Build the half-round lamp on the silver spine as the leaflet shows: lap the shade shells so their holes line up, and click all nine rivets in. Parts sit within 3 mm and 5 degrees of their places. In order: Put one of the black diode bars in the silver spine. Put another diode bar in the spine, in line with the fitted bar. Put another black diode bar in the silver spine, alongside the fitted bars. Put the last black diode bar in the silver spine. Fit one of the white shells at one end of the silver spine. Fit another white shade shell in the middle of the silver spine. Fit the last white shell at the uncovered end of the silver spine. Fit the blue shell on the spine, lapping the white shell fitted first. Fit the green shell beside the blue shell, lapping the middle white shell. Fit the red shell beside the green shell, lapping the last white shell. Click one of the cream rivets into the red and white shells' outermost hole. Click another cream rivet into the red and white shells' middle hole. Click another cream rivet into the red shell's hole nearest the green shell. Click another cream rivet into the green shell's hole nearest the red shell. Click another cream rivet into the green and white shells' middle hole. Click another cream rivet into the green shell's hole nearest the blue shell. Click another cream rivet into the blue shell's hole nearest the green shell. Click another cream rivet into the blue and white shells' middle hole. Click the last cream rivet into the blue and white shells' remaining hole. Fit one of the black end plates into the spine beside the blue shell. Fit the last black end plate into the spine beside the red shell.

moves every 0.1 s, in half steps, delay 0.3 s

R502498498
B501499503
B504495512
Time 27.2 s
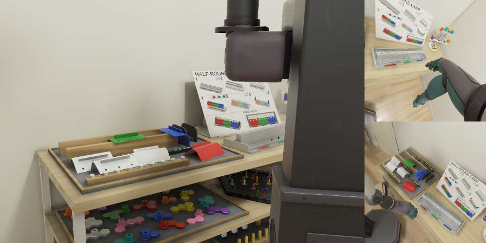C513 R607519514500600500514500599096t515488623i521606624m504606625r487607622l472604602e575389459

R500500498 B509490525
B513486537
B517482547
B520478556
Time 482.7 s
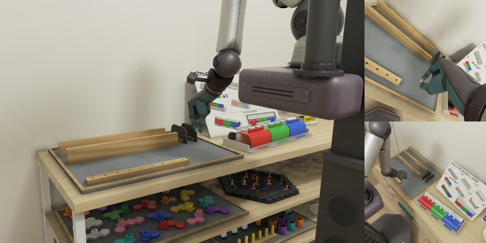C513 R518561513500600500445500583002t515535625i516558626m506545565r490541558l479541552e549423506

R616500598500496500500
R616500598500496500500
R615498596
R615498596500496500500
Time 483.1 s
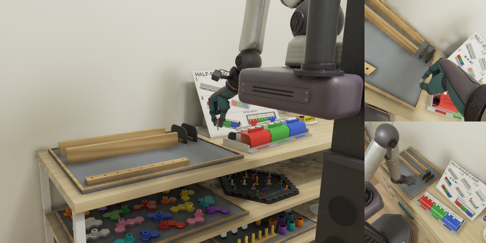C513 R533561526500600500443500582002t515535625i516558626m506545565r490541558l479541552e564423511

R615498596
R616500598500496500500e658530486
R616500598e672544476
R615500596500496500500
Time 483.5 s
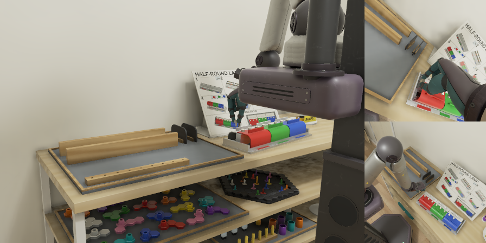C513 R554561544500600500442500581002t515535625i516558626m506545565r490541558l479541552e591424513

R616498598
R618496600502498500500
R621494604504498499500
R625492603
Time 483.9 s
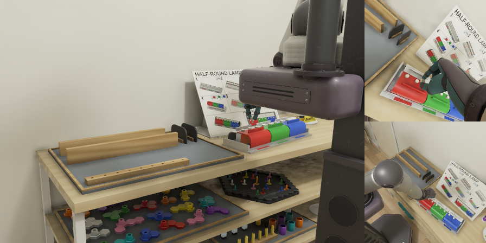C513 R571562560500600498439501579002t515535625i516558626m506545565r490541558l479541552e621434508

R622492599
R617494596502498500500
R611496595
R609498595500496500500
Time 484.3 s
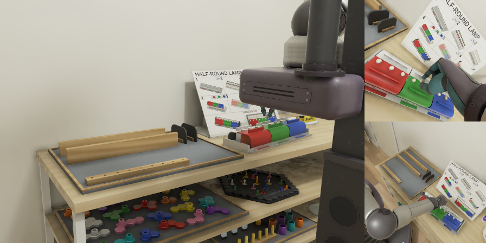C513 R587562574500600499438501579002t515535625i516558626m506545565r490541558l479541552e646454498

R607504594e497590521
R599510585
R571518561502498500500
R544524535t502508498i502491497r500501499
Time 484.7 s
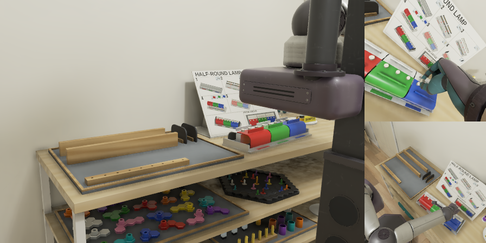C513 R609561593500600500437500578002t515535625i516558626m506545565r490541558l479541552e653477496

R521526517
R512528508
R507520503
hold
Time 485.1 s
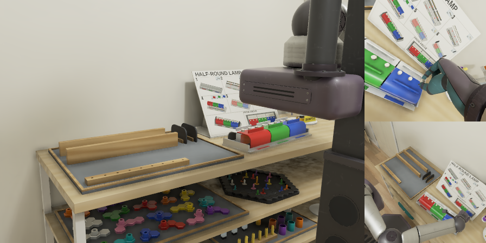C513 R620564602500600500436500577002t515535625i516558626m506545565r490542557l479541552e651485500

R500502500500500500500
hold
hold
hold
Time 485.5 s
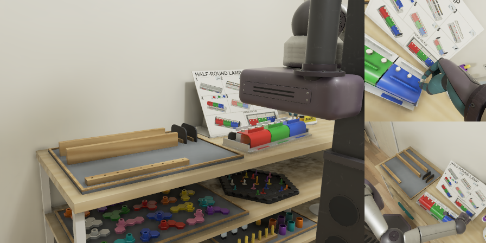C513 R621567603500600500436500577002t515534625i517558626m506545565r490542557l479541552e650487501

hold
hold
R499498496
R497498496
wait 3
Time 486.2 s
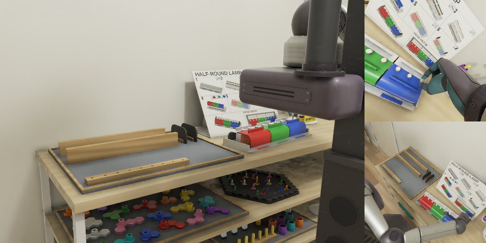C513 R621567603500600500436500577002t515534625i517558626m506545565r490542557l479541552e650487501

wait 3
R499502496502500502500
R499506496507500503500
R499512496
R500514498
R500516498
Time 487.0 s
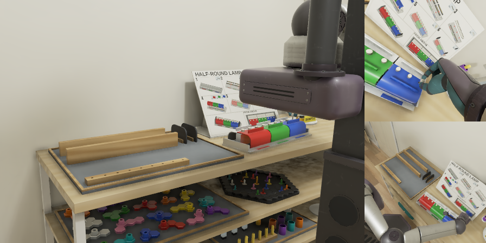C513 R621568603500600500436499577002t515534625i517558626m506545565r490542557l479541552e650487501

R500514498
R500510498
hold
hold
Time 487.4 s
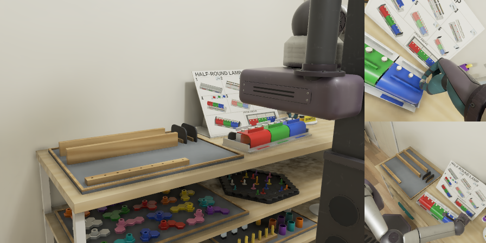C513 R621570603499600503436497577002t516534625i517558626m506545565r490542557l479541552e651490500

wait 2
Rt500504499i500496499
R500500498t501500500i500499500
Rt500498500i500502500
Rt500496500i500504500
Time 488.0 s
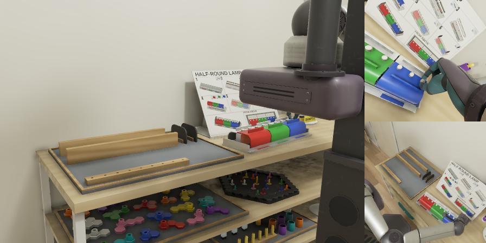C513 R621571603499600503436497577002t515534625i517558626m506545565r490542557l479541552e651491500

Rt500495500i500505500
Rt500496500
Ri500502500
Rt500498500
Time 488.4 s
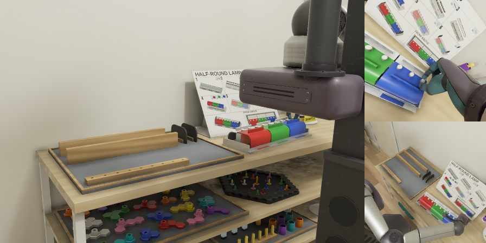C513 R621571603499600503436497577006t516532625i516561626m506545565r490542557l479541552e651491500

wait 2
R499496496
Rt500498500
R500494498
R500490498498500498500
R500486498
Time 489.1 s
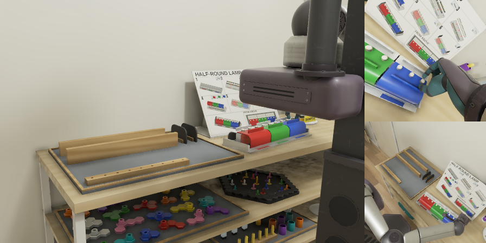C513 R621571603499600503436497577010t516529625i516564626m506545565r490542557l479541552e651491500

R500482498495500497500
Rt500500501
R498490498t500501500m500500501r500500501l500500501
Rt500503500i499500500m500500502r500499504l500498503
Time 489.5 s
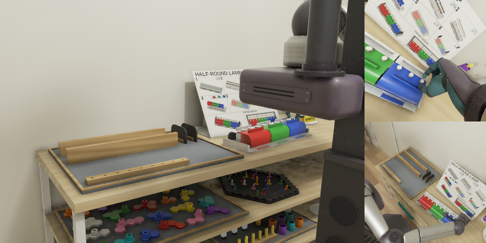C513 R621570603499600501436499577011t516528625i516564626m506545565r490542557l479541552e651489501

Ri499499499m500497505l501497503
Rm500498505l501498503
Rm500500503r500500502l501499502
Rm500500502r500500502l500500502
